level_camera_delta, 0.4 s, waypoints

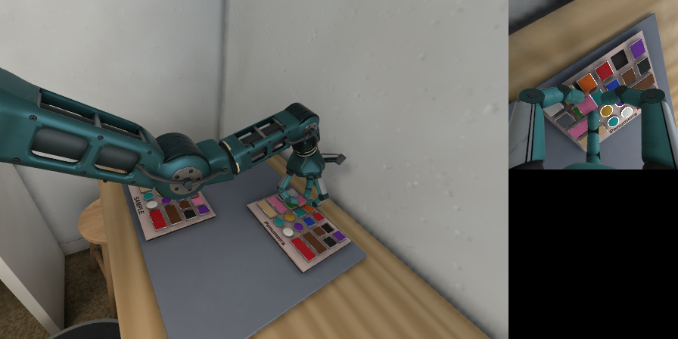R 190 429 473, 16 96 -24, -46 -15 -88, 29, tips 0 -24 136, 18 10 135, -21 12 136. Base. Camera 476, 7 58 81, 99 -12 0

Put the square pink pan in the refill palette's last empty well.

R558499443500500500485t500502499i500500500m503497498 B500500500
